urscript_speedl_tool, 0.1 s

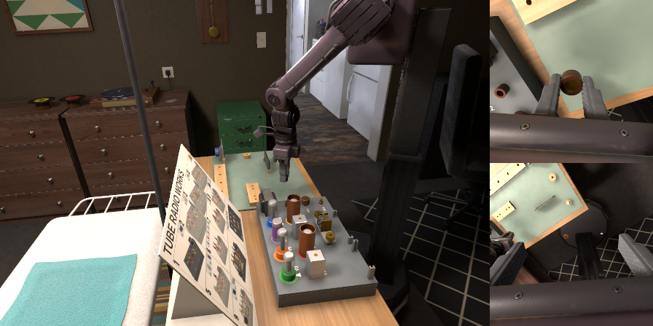R 71 21 1225, 0 100 0, 37 0 93, 110. L 107 503 863, 0 100 0, 37 0 93, 25. Base. Camera 595, -2 46 89, 100 5 0

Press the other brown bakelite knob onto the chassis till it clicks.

speedl(in_tool([0.000, 0.000, 0.000, 0.00, 0.00, 0.00]), a=5) # right
rq_move(0) # right
speedl(in_tool([-0.228, -0.128, -0.038, 0.02, 0.01, -1.01]), a=5) # left
rq_move(255) # left
set_base([0.000, 0.000, 0.00])
